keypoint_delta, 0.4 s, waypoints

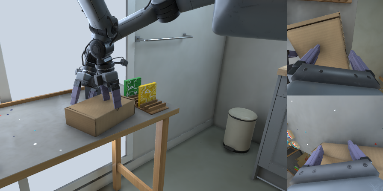R -243 359 823, -20 89 -41, 49 45 74, 80. L -114 324 780, 15 99 2, 53 -6 -84, 94. Base. Camera 410, 1 36 93, 100 -3 0

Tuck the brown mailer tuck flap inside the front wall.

R497479506520518528482482468 L498484496507497497500501503 B500500500
